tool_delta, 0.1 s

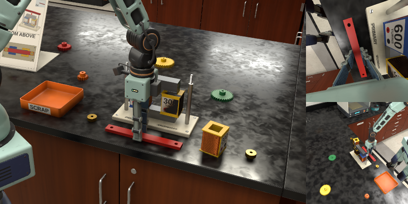R -8 625 954, 0 100 0, 35 0 94, 25. Base. Camera 649, 2 48 87, 100 -5 0

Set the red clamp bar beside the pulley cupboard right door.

R500500503500500500475 B500500500
